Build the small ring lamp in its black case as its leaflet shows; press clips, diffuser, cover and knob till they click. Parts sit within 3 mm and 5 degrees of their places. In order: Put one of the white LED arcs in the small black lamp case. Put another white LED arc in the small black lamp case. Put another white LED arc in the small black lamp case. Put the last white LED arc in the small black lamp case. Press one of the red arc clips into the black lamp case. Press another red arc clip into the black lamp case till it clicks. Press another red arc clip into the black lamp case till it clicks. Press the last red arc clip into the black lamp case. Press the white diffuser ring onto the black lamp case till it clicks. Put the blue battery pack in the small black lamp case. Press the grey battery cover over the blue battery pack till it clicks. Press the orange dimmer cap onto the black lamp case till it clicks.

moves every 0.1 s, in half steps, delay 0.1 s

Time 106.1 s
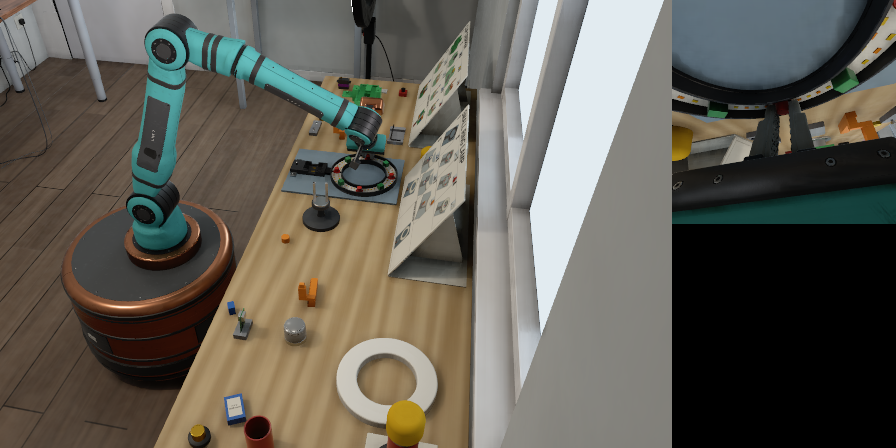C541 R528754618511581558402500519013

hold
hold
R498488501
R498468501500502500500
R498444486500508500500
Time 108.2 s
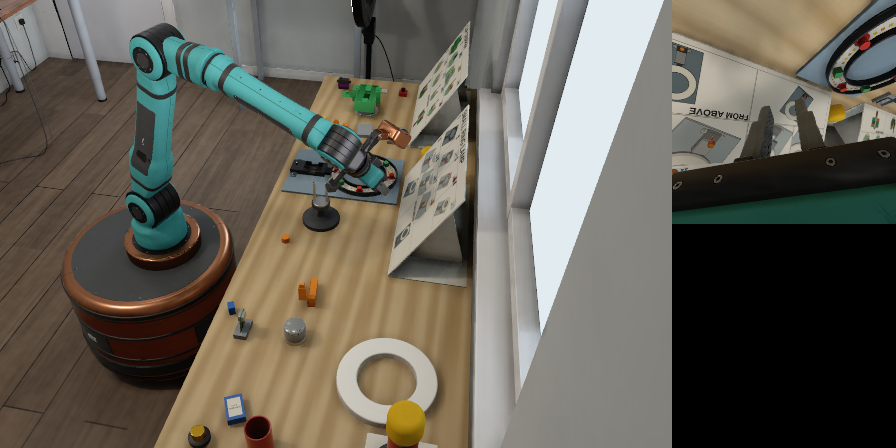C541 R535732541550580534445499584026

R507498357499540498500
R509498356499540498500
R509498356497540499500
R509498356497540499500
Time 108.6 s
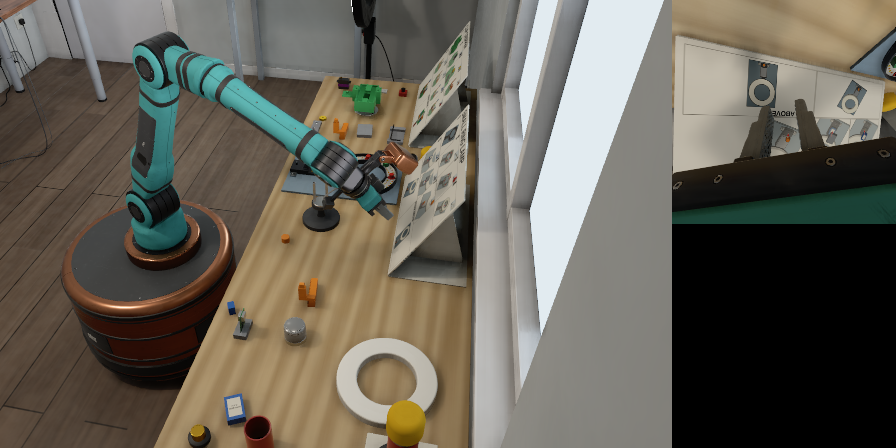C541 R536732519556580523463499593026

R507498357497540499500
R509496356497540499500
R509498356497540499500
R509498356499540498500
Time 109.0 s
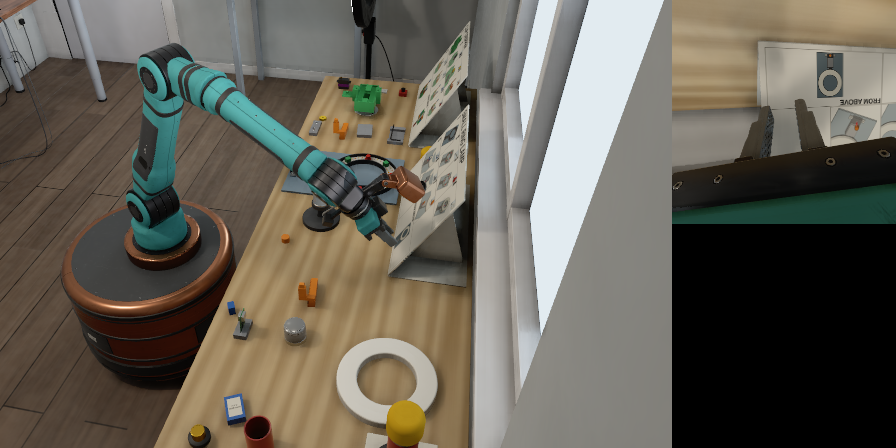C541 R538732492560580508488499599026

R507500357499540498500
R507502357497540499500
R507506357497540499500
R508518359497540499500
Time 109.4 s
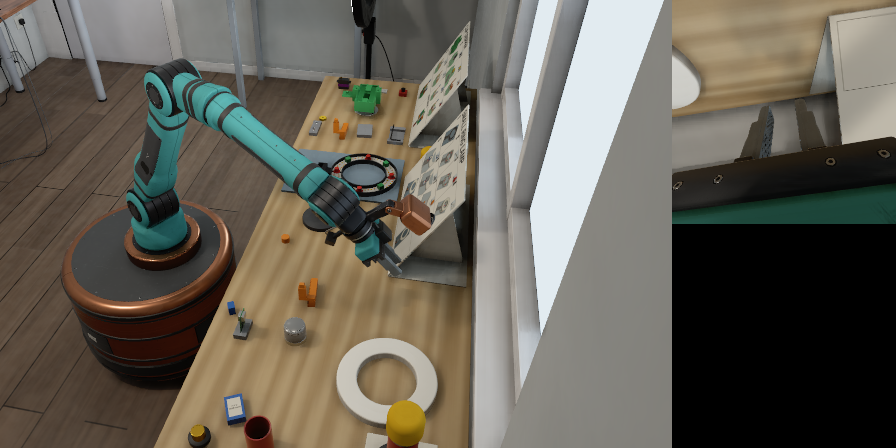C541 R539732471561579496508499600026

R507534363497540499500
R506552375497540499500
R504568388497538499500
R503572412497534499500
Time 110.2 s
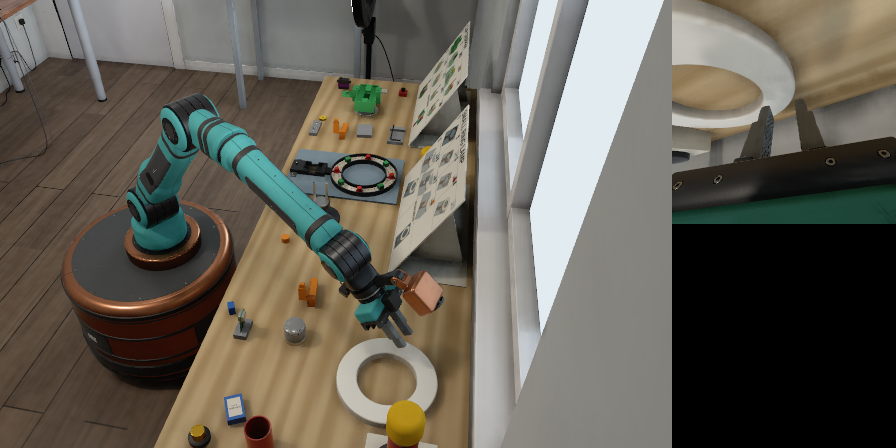C541 R541749435555579472546499589026

R498500501500502500500
hold
hold
hold
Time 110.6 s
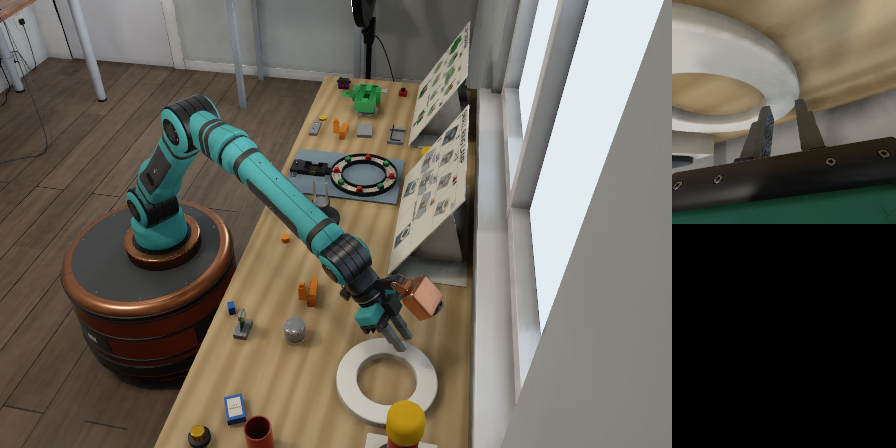C541 R541750434554579471547500588026

R499496503500500500529
hold
hold
R498496501
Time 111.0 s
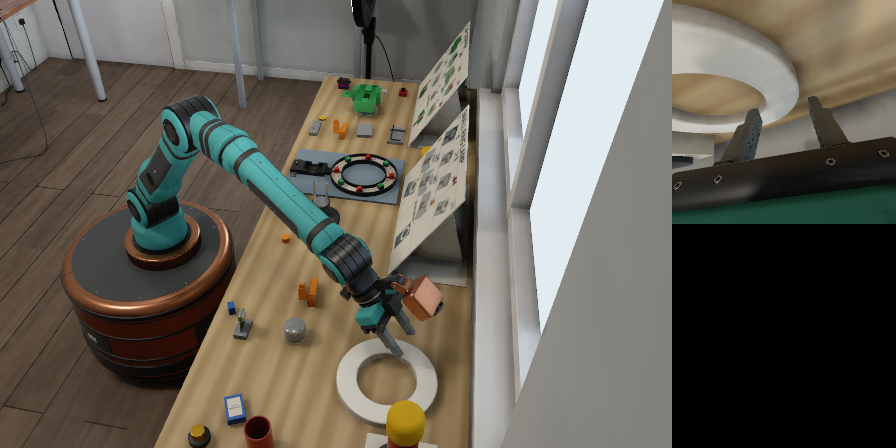C541 R541750434554579471547499588055

R498498501
R498510501
R498524501
R498534501
R498536501
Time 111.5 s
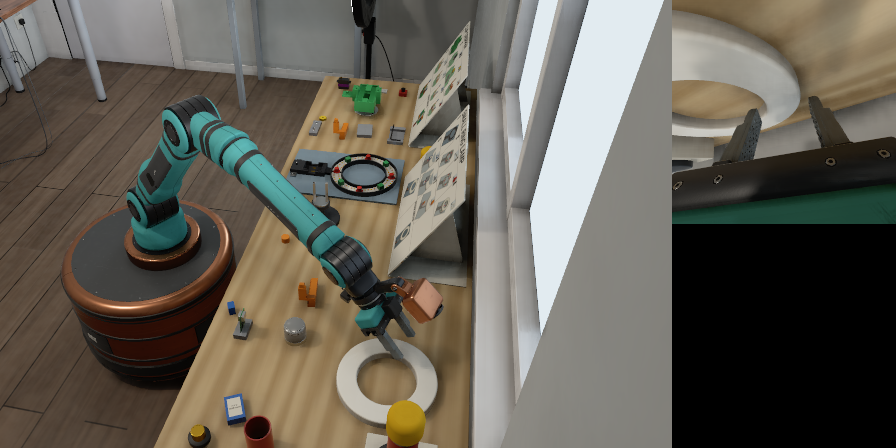C541 R541753434554579471547500588055

R499524503
hold
hold
hold
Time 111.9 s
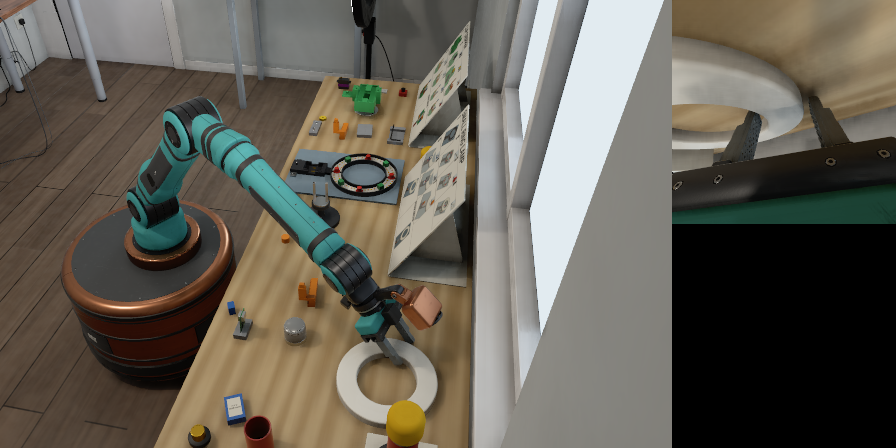C541 R542757434554579471547500588055

hold
R498496501498500501460
R498496501498500501460
R496496501500500500460
R496496501500500500490
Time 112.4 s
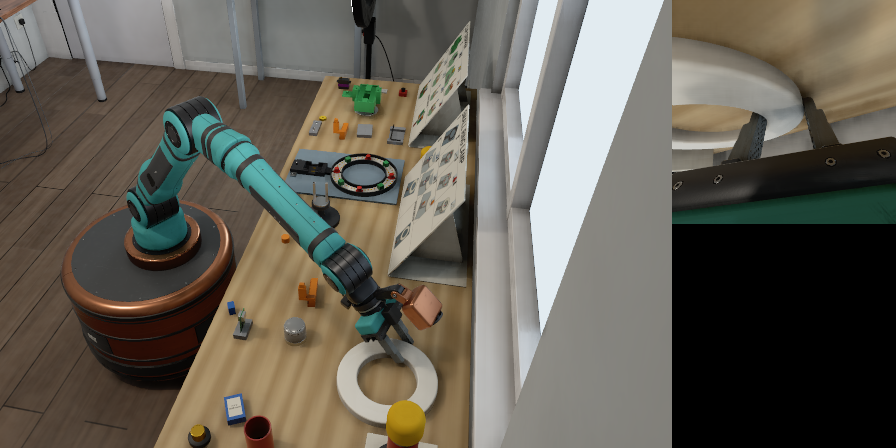C541 R542757434554579471547500588043

R496490501499500498490
R497476503499500498490
R494464517
R489458537500498500500
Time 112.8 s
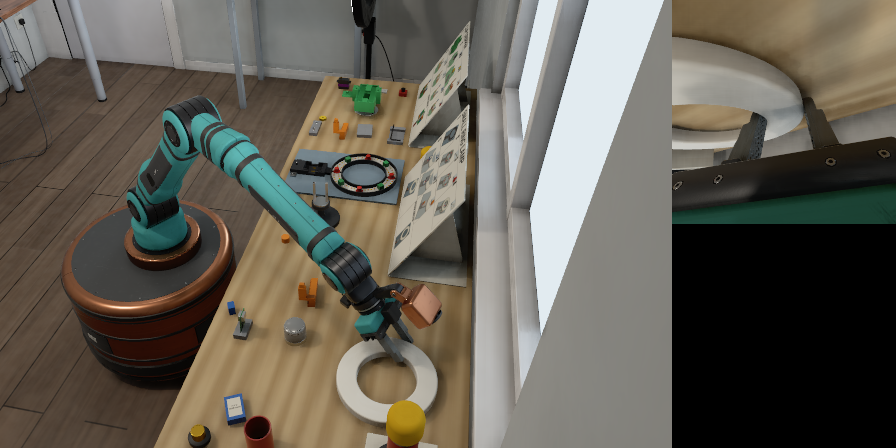C541 R541755435555579471547500588043

R487462548
R487470548498498501500
R490480534
R493488520500498500500
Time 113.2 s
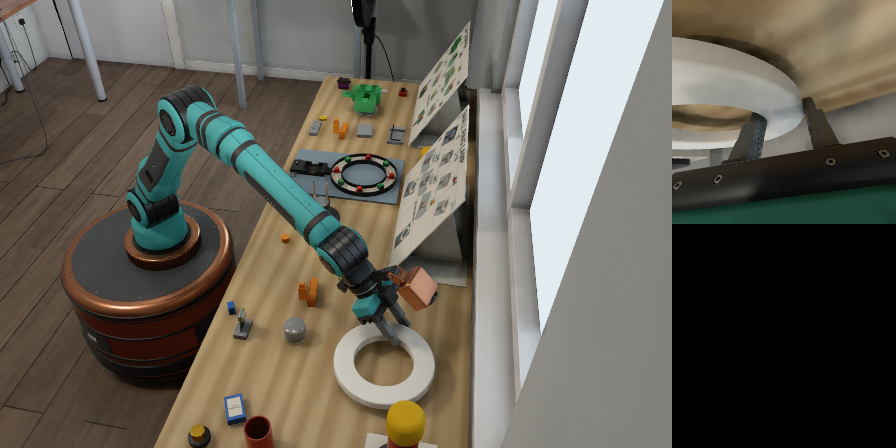C541 R540750442555579471547500589043

R495494509
hold
hold
hold
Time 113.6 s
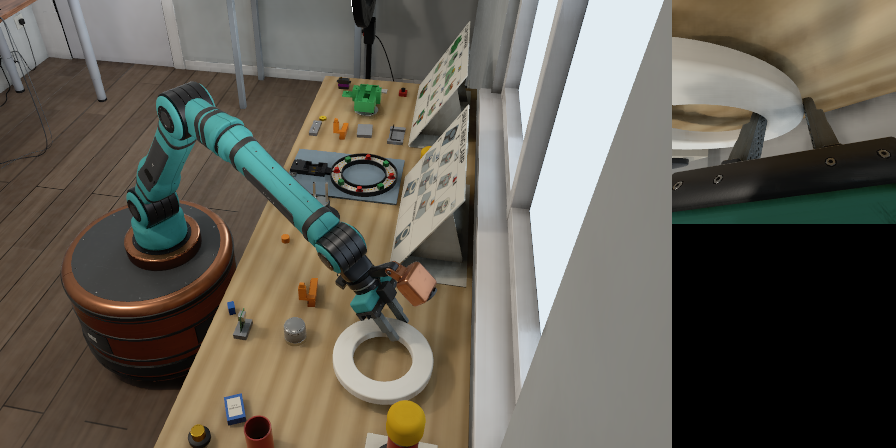C541 R539750443555579472546500589043

R492488518
R488480539498498501500
R482466572498496501500
R476456596500494500500
R473448614500494500500
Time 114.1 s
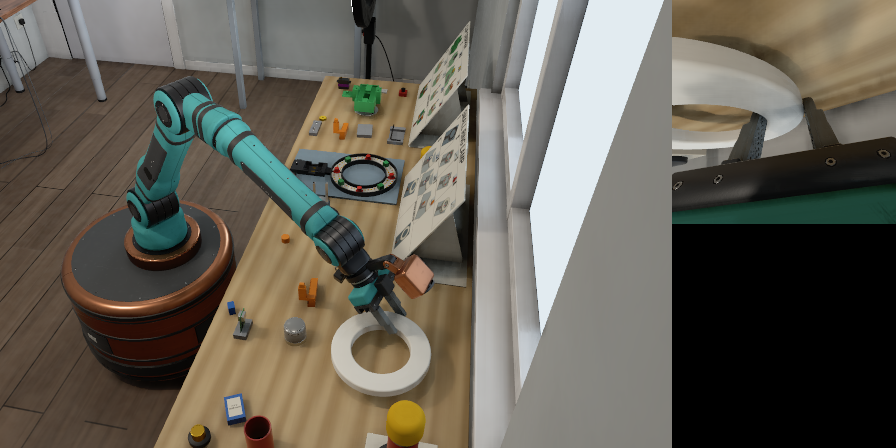C541 R538748448555579472545500589043

R471444622500494500500
R473442625500492500500
R476442626500492500500
R478444627500490500500
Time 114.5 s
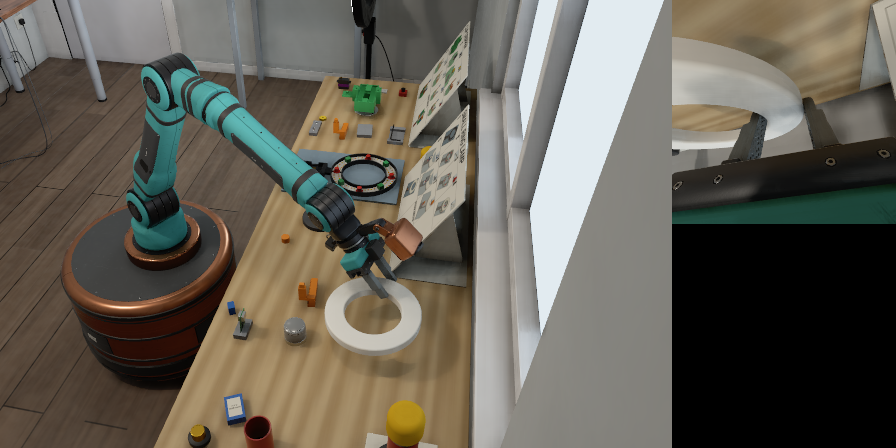C541 R533738471556578474541500591043

R481448630500490500500
R485452633500490500500
R489458634500488500500
R493462637502488499500
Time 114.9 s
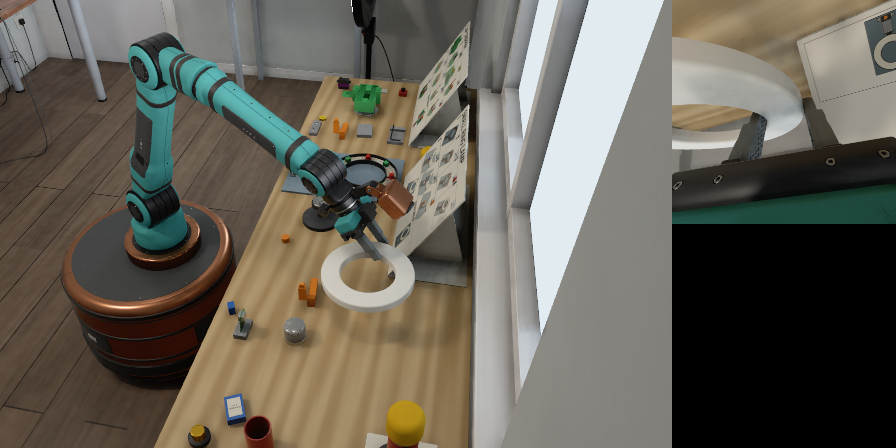C541 R530731489558578477537501593043

R497470637503488501500
R500478638503488501500
R504484639501488502500
R507490640500486500500
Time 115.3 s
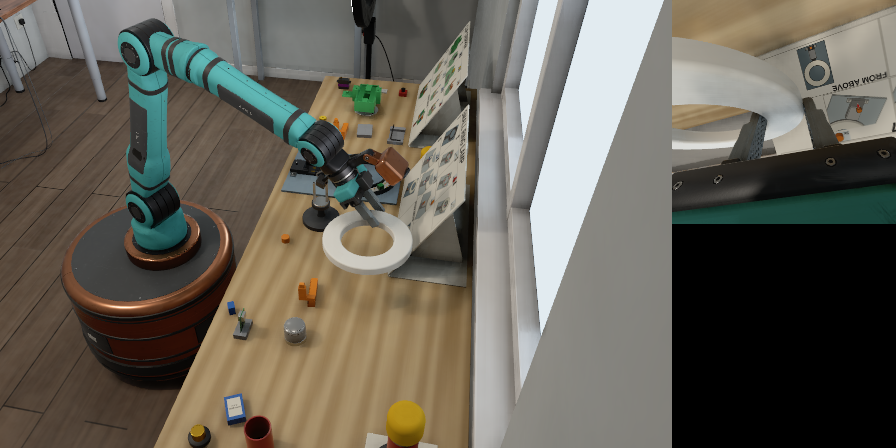C541 R530726512559579481531500595043

R508494641500486500500
R508500641500488500500
R507506640500488500500
R507512640500490500500
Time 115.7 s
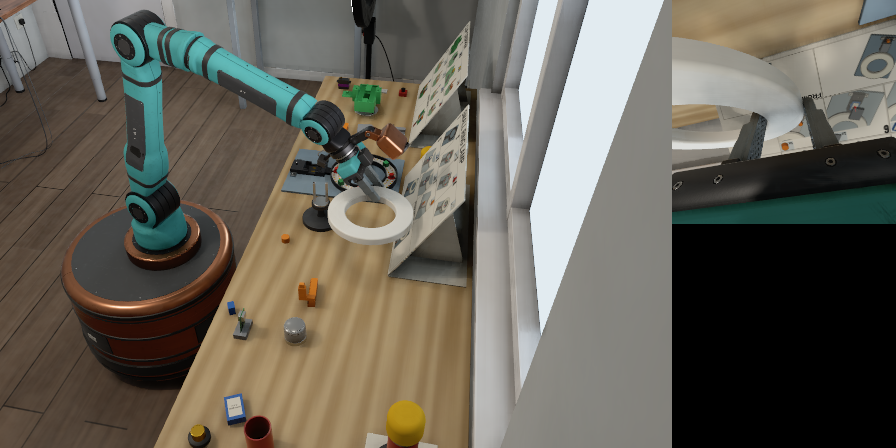C541 R531725539560579485523501597043

R506518638502490499500
R504522639502492499500
R503528637502492499500
R501532636500492500500
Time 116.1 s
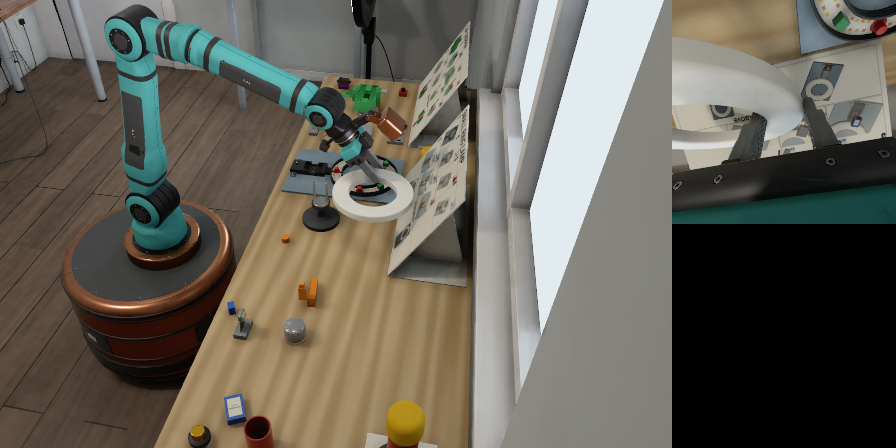C541 R533728559561579488518500598043

R498534634
R496538633500494500500
R491540633
R489540632
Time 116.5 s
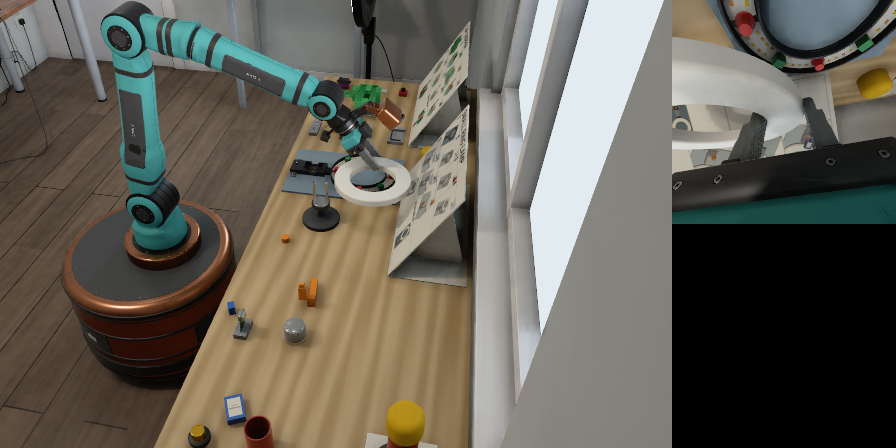C541 R533735581561579490515501599042

R486540631500496500500
R482542626
R480540616
R480538590
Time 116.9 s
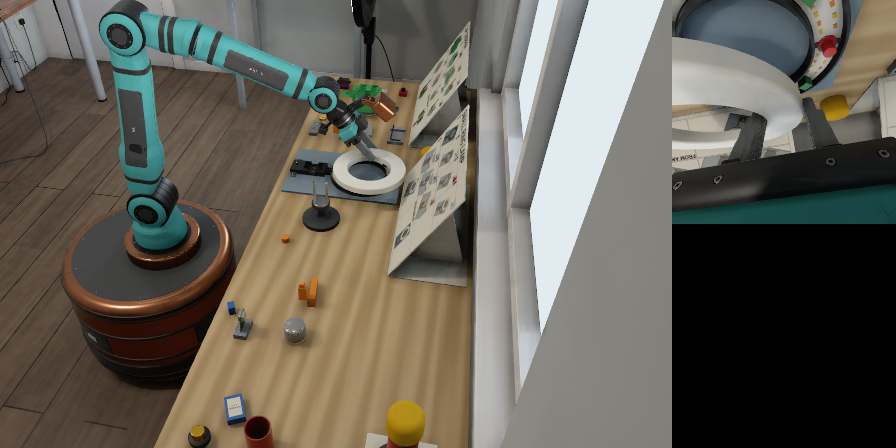C541 R531742603561579491513501599042

R484532562502500499500
R489522532
hold
hold
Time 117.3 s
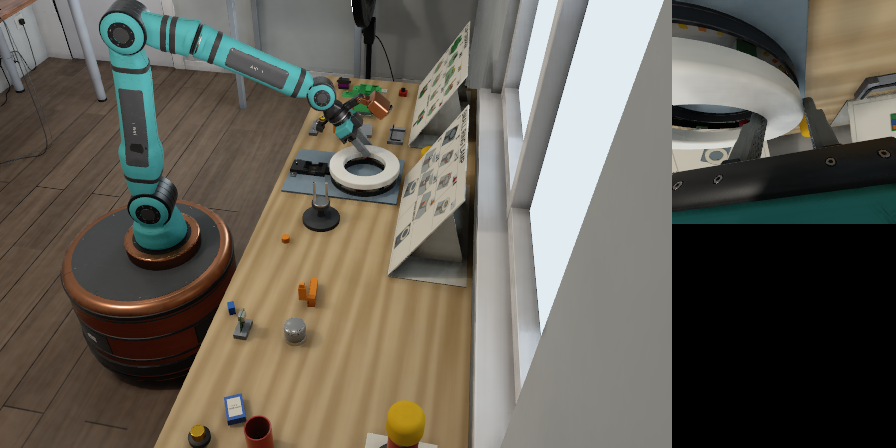C541 R528748616561579492513500599042

R498498501
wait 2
R498502501
R497508499
R497512499
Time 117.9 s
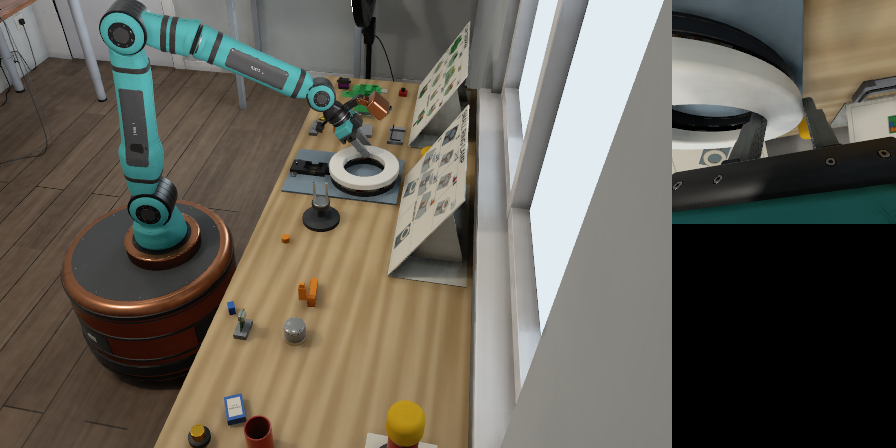C541 R528749616561579492513500599042

R497510499
R498506501
R498502501
R498502501
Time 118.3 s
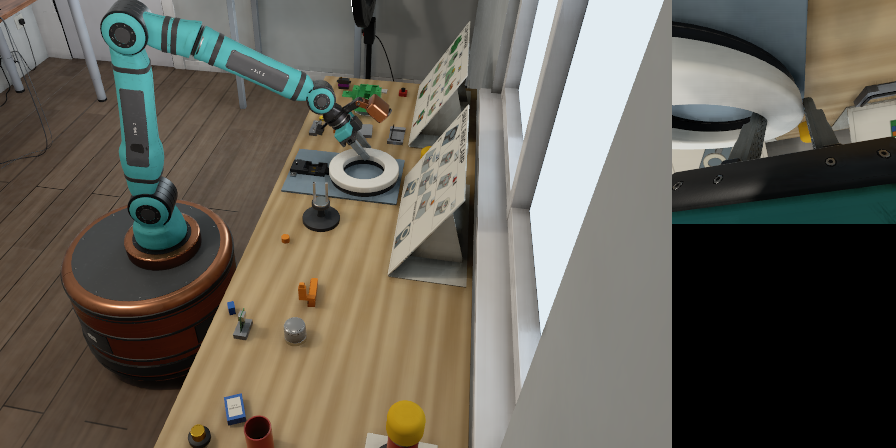C541 R528751616561579492513500599042

hold
R500504500
R500506500
R500510500
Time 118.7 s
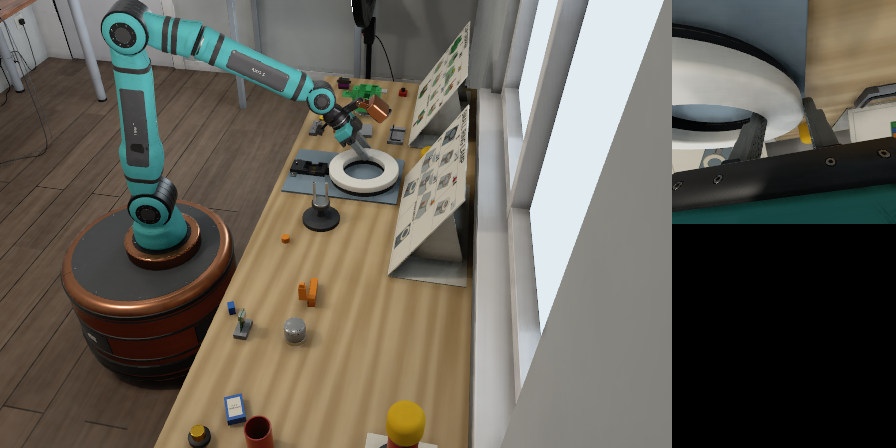C541 R528751616561579492513500599042

R500514500
hold
hold
R498508501
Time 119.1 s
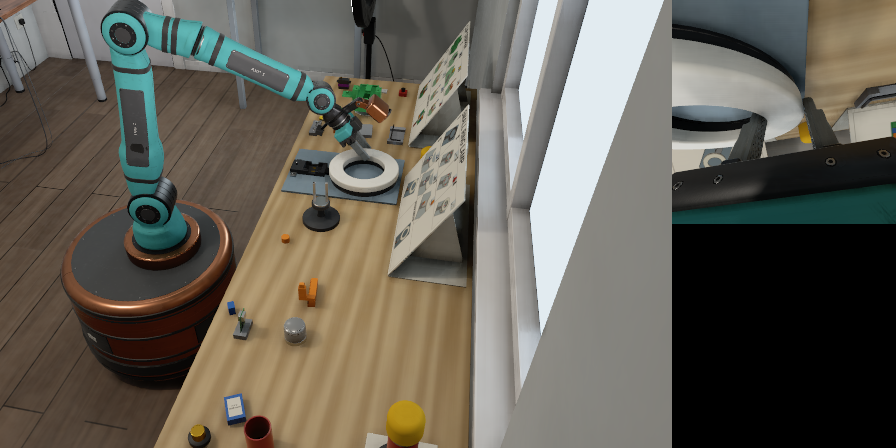C541 R528751616562578491513501599042

R497504499
hold
R497502499
hold
hold
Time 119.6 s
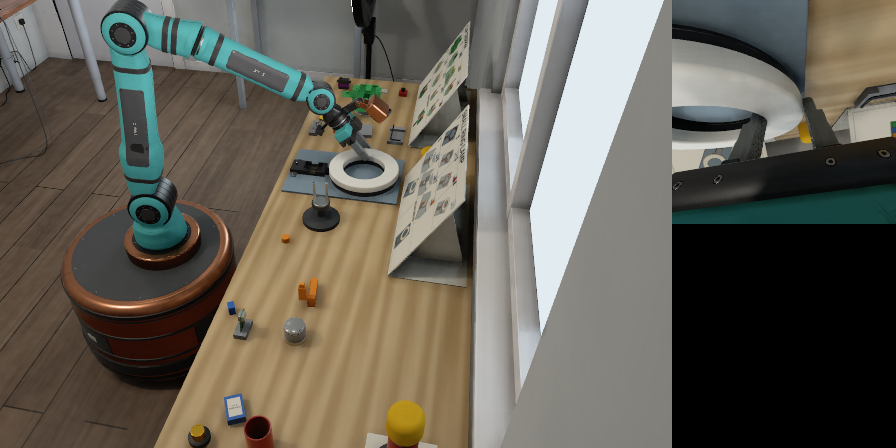C541 R528751616562578492513500599042

R498496501
R498492501
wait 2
R497494499
hold
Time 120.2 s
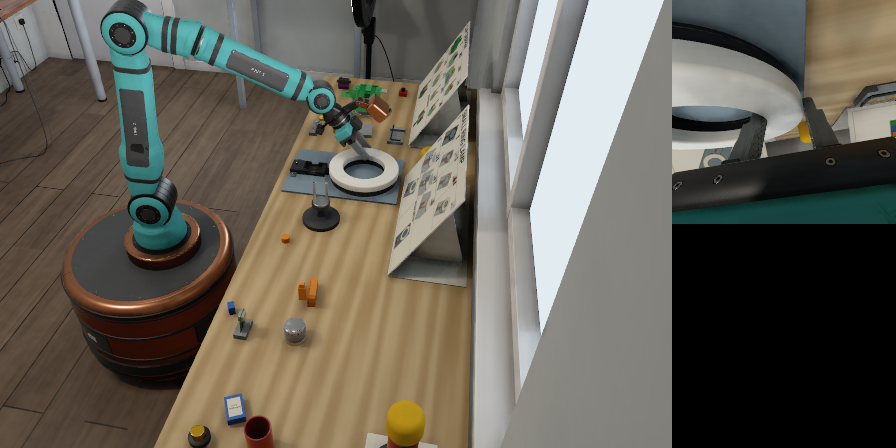C541 R528751616561579492513500599042

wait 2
R500498500
R500498500501500497500
R499500498
R499500498
R499502498
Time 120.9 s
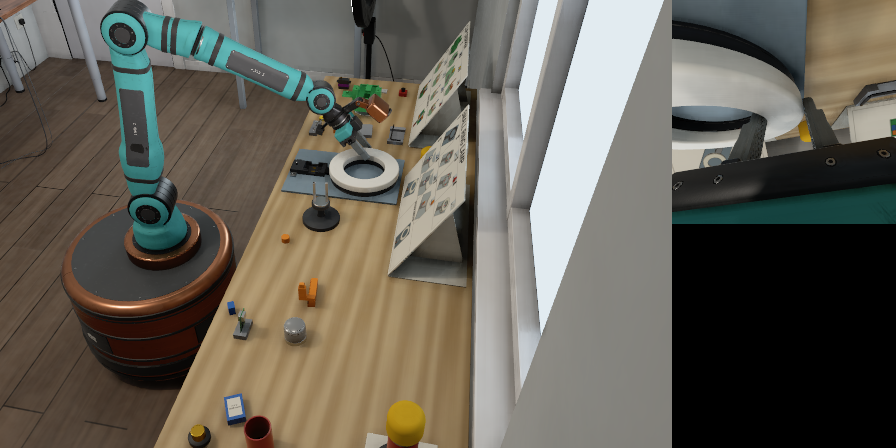C541 R528751616562578493513499599042

R498502501
R498502501
R498504501
R498508501
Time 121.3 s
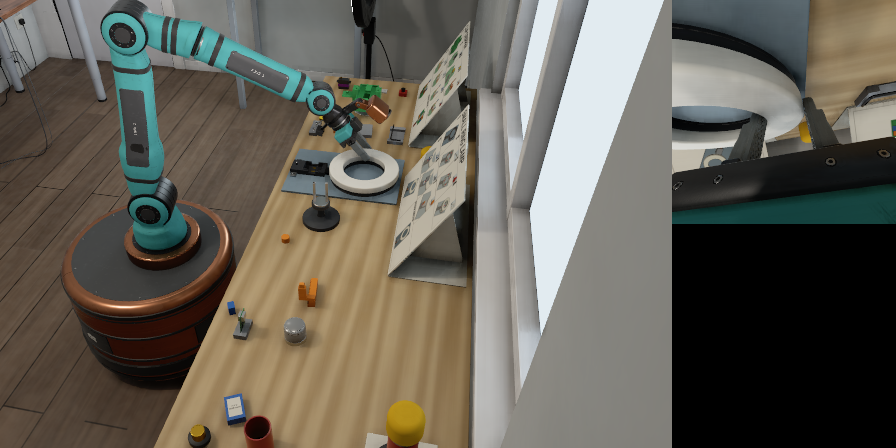C541 R528752616562578493513499599042

R498510501
hold
hold
R498498501
R498494501
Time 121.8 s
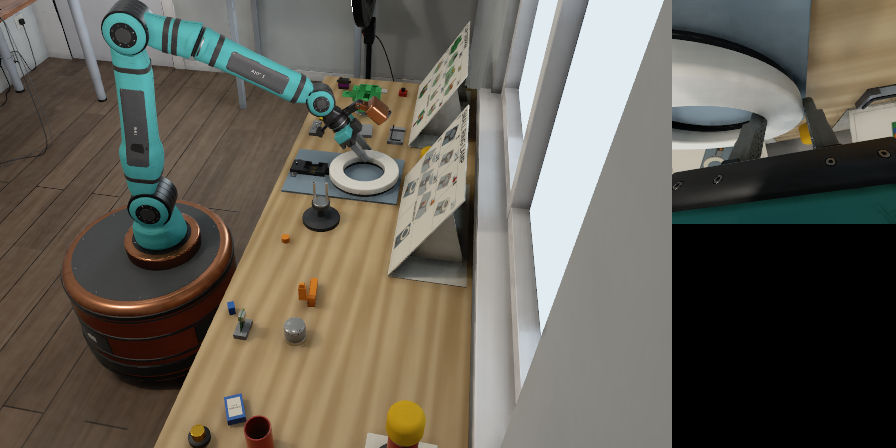C541 R528752616562578493513499599042

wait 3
R498494501500500500514
R498494501500500500510
R498494501
hold
